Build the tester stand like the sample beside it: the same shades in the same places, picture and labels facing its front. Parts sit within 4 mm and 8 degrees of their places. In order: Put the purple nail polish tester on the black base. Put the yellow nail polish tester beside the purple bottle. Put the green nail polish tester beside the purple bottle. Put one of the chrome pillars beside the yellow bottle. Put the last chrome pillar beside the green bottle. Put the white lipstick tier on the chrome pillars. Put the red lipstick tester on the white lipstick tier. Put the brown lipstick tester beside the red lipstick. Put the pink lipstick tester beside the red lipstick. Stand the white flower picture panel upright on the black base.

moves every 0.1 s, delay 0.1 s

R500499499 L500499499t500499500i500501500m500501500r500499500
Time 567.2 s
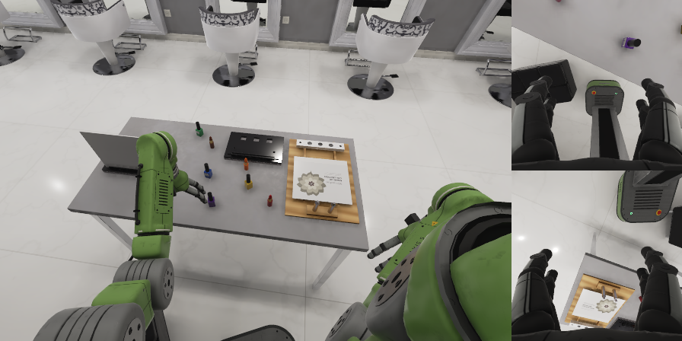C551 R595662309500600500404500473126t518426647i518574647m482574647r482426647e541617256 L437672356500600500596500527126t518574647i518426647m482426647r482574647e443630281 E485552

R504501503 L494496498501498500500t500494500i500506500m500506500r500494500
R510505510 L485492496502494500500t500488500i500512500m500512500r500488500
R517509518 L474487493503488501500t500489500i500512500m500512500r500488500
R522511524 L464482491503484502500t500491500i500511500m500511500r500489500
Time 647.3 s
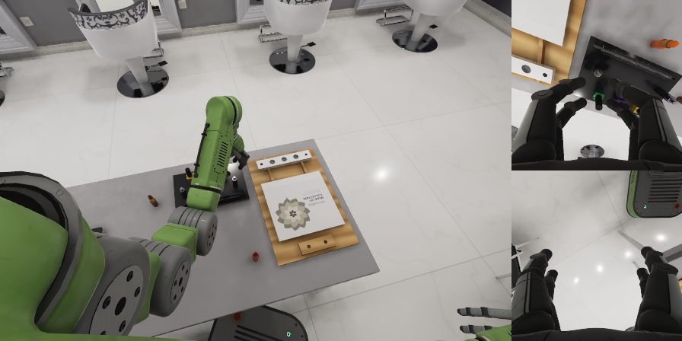C555 R643669255501600500404501527126t518426647i518574647m482574647r482426647e572621237 L478673374500600501417501444032t518524646i518476646m482476646r482524646e468632302 E516556

L508500501 B527463449
B525465453
B519475466
B508489484
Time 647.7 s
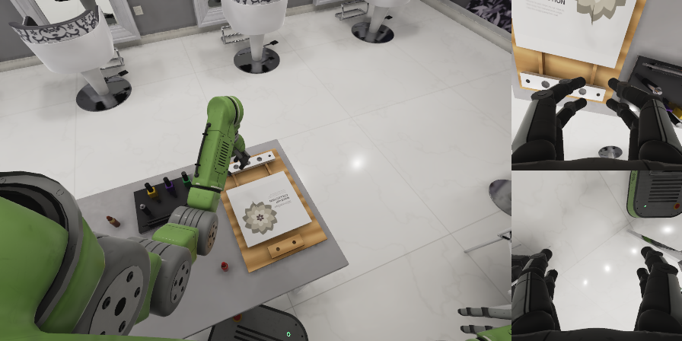C555 R641671254500600499404500527126t518426647i518574647m482574647r482426647e566621235 L476673372499600500417499444032t518524646i518476646m482476646r482524646e462632299 E516556

hold
hold
hold
hold
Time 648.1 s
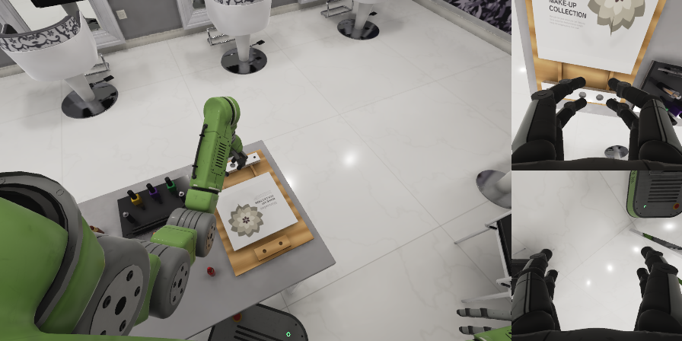C555 R641669255501600500404501527126t518426647i518574647m482574647r482426647e568621237 L476673373500600501417501444032t518524646i518476646m482476646r482524646e464632300 E516556

hold
hold
hold
hold
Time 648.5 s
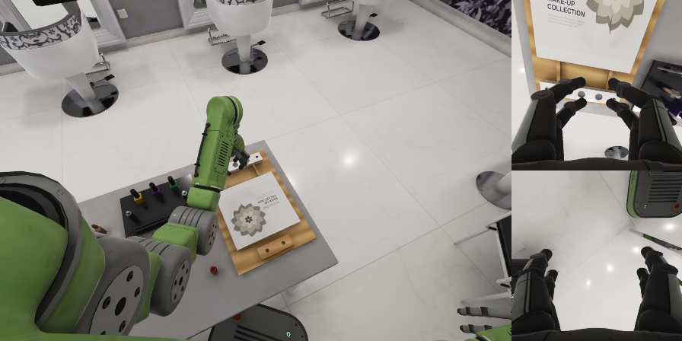C555 R641670255500600500404500527126t518426647i518574647m482574647r482426647e566621236 L476673373499600501417499444032t518524646i518476646m482476646r482524646e461632299 E516556

hold
L496500501500506499500t500504500i500497500m500496500r500504500
L499502505500513500500t500509500i500491500m500490500r500509500
L501504508500521500500t500512500i500489500m500488500r500512500
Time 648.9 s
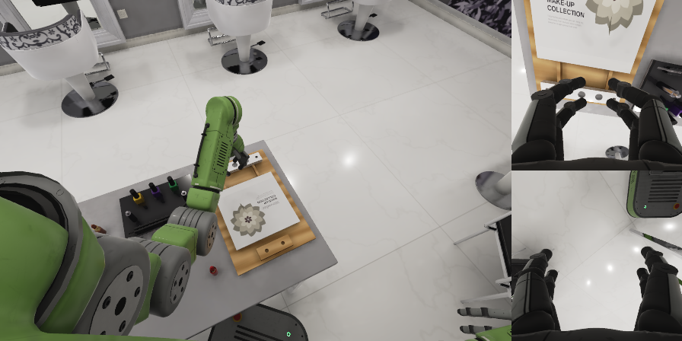C555 R642669255501600500404501527126t518426647i518574647m482574647r482426647e568621237 L477673374500600501414500449035t518526646i518475646m482475646r482525646e463631301 E516556

L501505509500527500500
L499505510500530500500
R499499499 L498505510500531500500
L497505510501532499500
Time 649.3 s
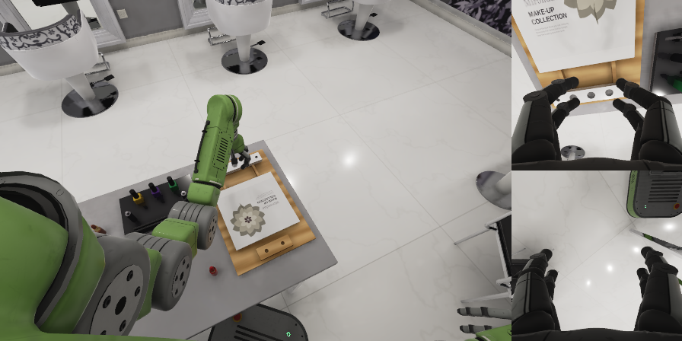C555 R641670255500600500404500527126t518426647i518574647m482574647r482426647e567621236 L476676378500600500401500487055t518536646i518465646m482465646r482536646e462629304 E516556

L497506510501532499500
L498506511500532500500
L499505511500532500500
L499505511500532500500
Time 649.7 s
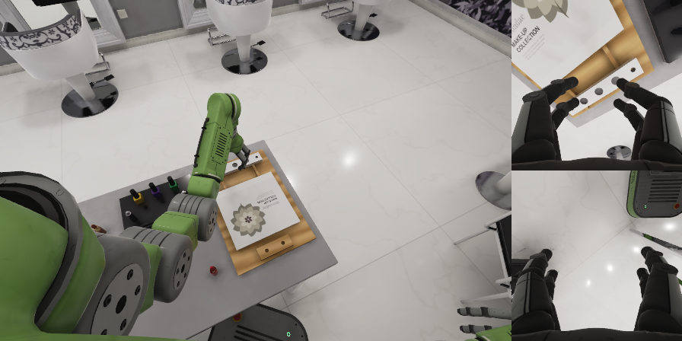C555 R642670255500600500404500527126t518426647i518574647m482574647r482426647e568621237 L476678383501600500406500534055t518536646i518465646m482464646r482536646e463627308 E516556

L499506510501532500500
L498505510501530500500
L498505509500528500500
L499503508500525500500
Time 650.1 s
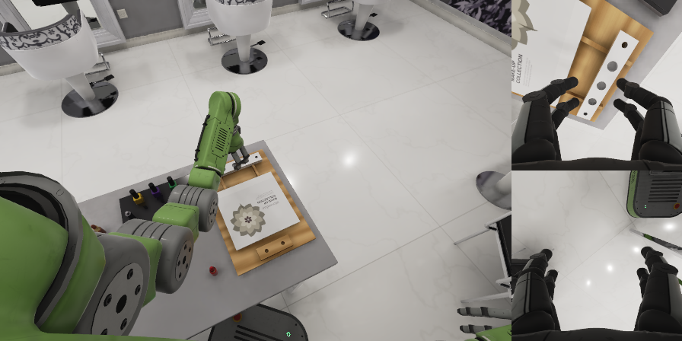C555 R641670255500600500404500527126t518426647i518574647m482574647r482426647e568621236 L476681388500600500431500572055t518536646i518465646m482464646r482536646e463624312 E516556

L499503507501521500500
L499502505501516499500
L499501502500511499500
L499500500500506500500
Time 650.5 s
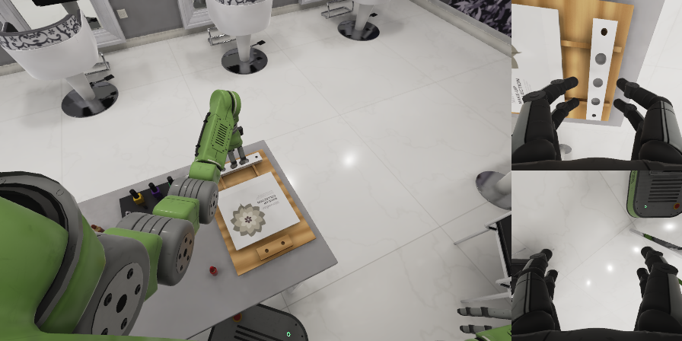C555 R642670255500600500404500527126t518426647i518574647m482574647r482426647e568621236 L476682391501600500454501589055t518536646i518465646m482464646r482536646e463622314 E516556

L499500500
hold
hold
hold
L501510500
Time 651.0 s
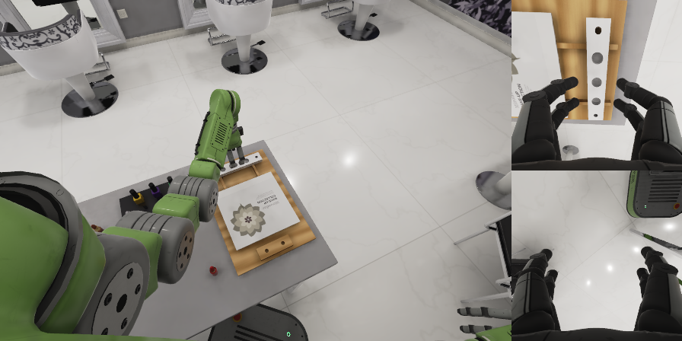C555 R642670255500600500404500527126t518426647i518574647m482574647r482426647e568621236 L476683391501600500457501590055t518536646i518465646m482464646r482536646e463622315 E516556

L503520501
L502526500
L501527500
L500524499501501500500
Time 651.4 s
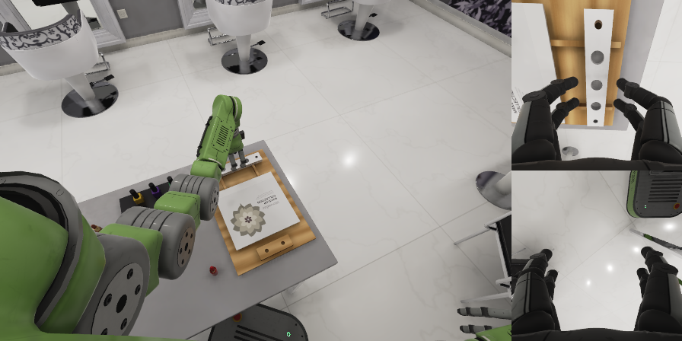C555 R642670255500600500404500527126t518426647i518574647m482574647r482426647e568621236 L476692391501600499457501590055t518536646i518465646m482464646r482536646e464621316 E516556

L499517499
L499508499
L499502499
hold
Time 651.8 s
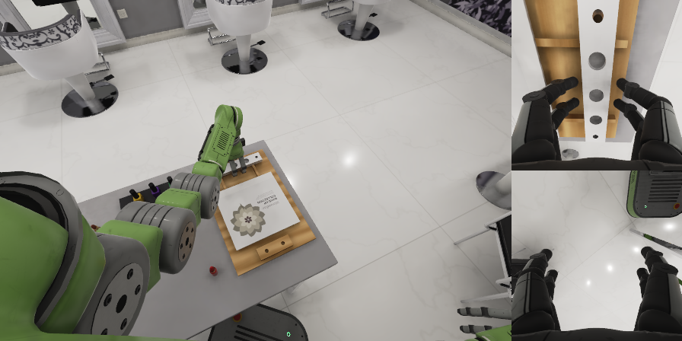C555 R642670255500600500404500527126t518426647i518574647m482574647r482426647e568621236 L477698392500600500458500591055t518536646i518465646m482464646r482536646e464621316 E516556

hold
hold
Lt500495500i500504500m500505500r500495500
hold
Li500504500
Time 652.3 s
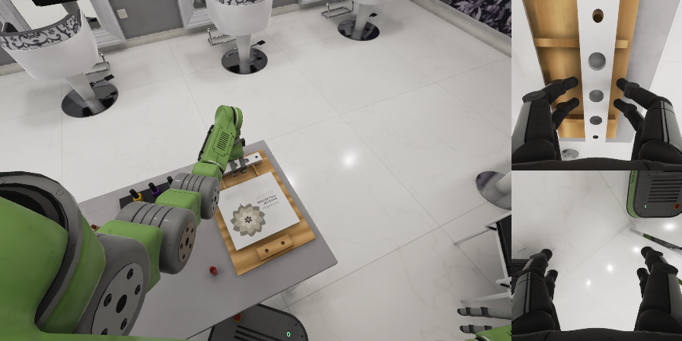C555 R642670255500600500404500527126t518426647i518574647m482574647r482426647e568621236 L477698392500600500458500591052t518534646i518466646m482466646r482534646e464622316 E516556

Lt500496500i500504500m500505500r500496500
Lt500496500i500504500m500505500r500496500
Lt500496500i500504500m500505500r500496500
Lt500496500i500504500m500505500r500496500
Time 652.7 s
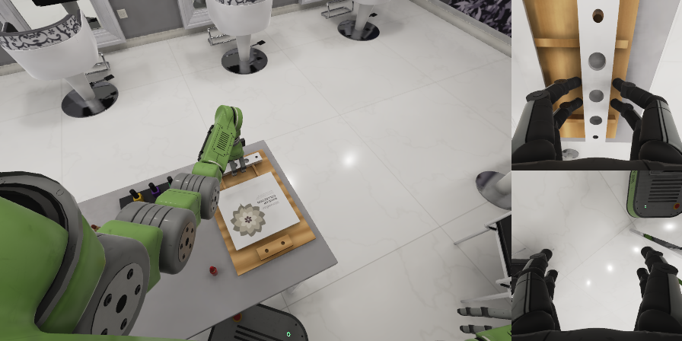C555 R642670255500600500404500527126t518426647i518574647m482574647r482426647e568621236 L477698392500600500458500591042t518529646i518471646m482472646r482529646e464622316 E516556

Lt500496500i500504500m500505500r500496500
Lt500499500i500504500m500500501r500496500
Lt500497499i500506499m500506498r500494499
Lt500488496i500518494m500519493r500482494
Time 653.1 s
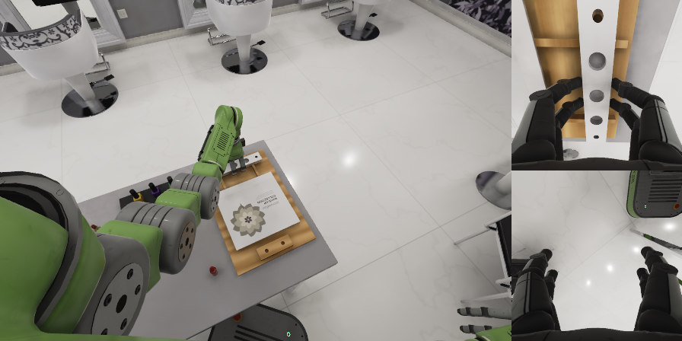C555 R642670255500600500404500527126t518426647i518574647m482574647r482426647e568621236 L477698392500600500458500591037t518527646i518473646m482473647r482527647e464622316 E516556

Lt500479492i500529488m500531487r500471488
L499494499t500477492i500531487m500533486r500468487
L499485499m500532487
L499473500
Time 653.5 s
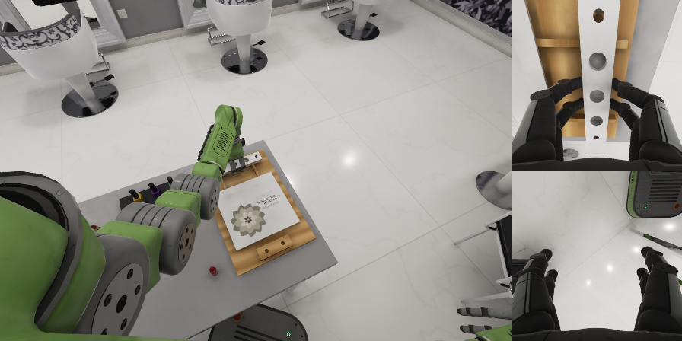C555 R642670255500600500404500527126t518426647i518574647m482574647r482426647e568621236 L476696391500600500458500591034t518525646i518475646m482475646r482525646e464622315 E516556

L500463500
L500459499
L500461499
L499466499
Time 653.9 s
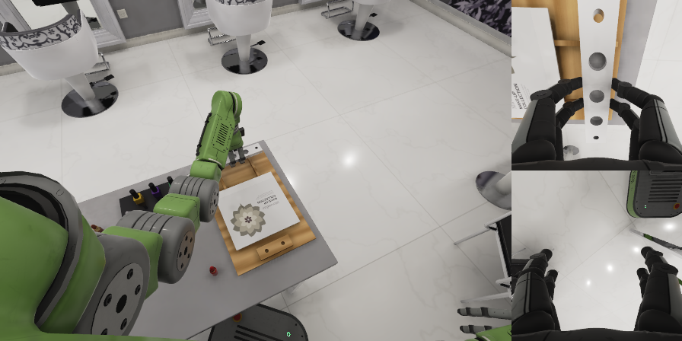C555 R642670255500600500404500527126t518426647i518574647m482574647r482426647e568621236 L477680392501600501458500591034t518525646i518475646m482475646r482525646e464621315 E516556

L499471500
L499480500
hold
hold
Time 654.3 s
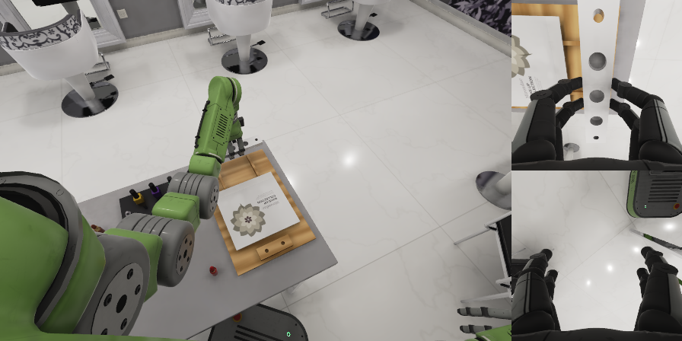C555 R642670255500600500404500527126t518426647i518574647m482574647r482426647e568621236 L476672392501600500458500591034t518525646i518475646m482475646r482525646e464619316 E516556

hold
L500498499
B498499504
B491497516
B481494533
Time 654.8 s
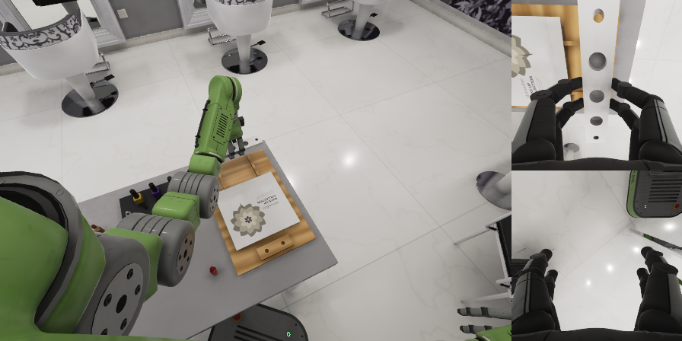C555 R641670254500600500404500527126t518426647i518574647m482574647r482426647e567621236 L477672391500600500458500591034t518525646i518475646m482475646r482525646e463619314 E516556

B471491549
B465488560
B461487566
B461487566
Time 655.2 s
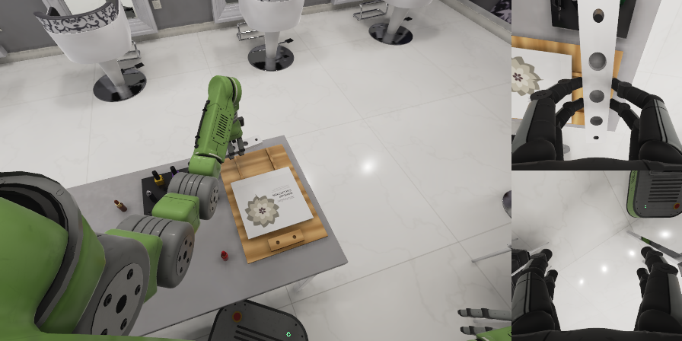C555 R641669254500600500404500527126t518426647i518574647m482574647r482426647e567621235 L477672391501600500458500591034t518525646i518475646m482475646r482525646e462620311 E516556

L501500500 B465488561
B471490551
B479493537
B489496520
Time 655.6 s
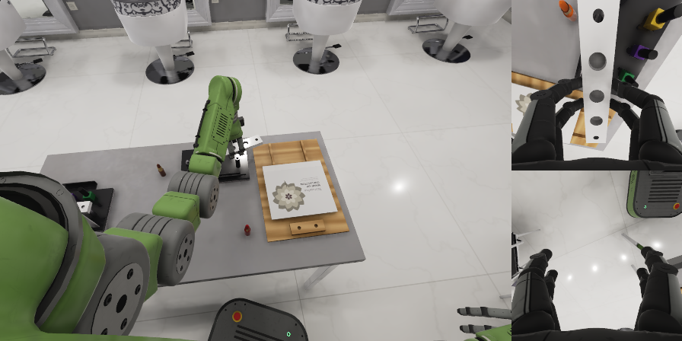C555 R642670256500600500404500527126t518426647i518574647m482574647r482426647e568621238 L477672393501600500458500591034t518525646i518475646m482475646r482525646e463619316 E516556

hold
hold
hold
hold
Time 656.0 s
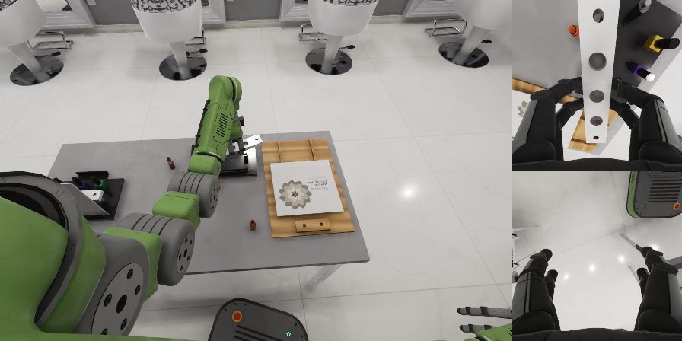C555 R642670255500600500404500527126t518426647i518574647m482574647r482426647e568621236 L477672392500600500458500591034t518525646i518475646m482475646r482525646e464619316 E516556

hold
hold
hold
hold
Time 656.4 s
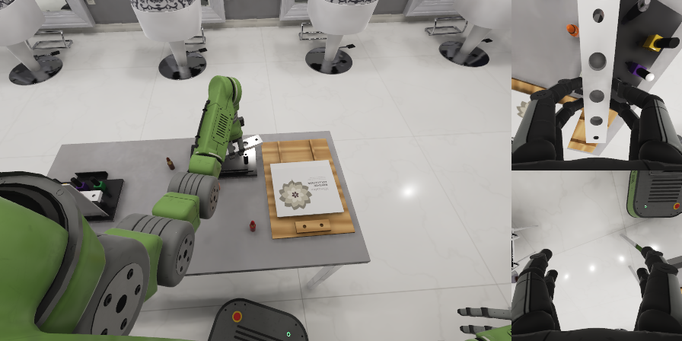C555 R642670255500600500404500527126t518426647i518574647m482574647r482426647e568621236 L477672392500600500458500591034t518525646i518475646m482475646r482525646e464619316 E516556

hold
L493498502500505500500
L485496504500512500500
L478493506500517500500
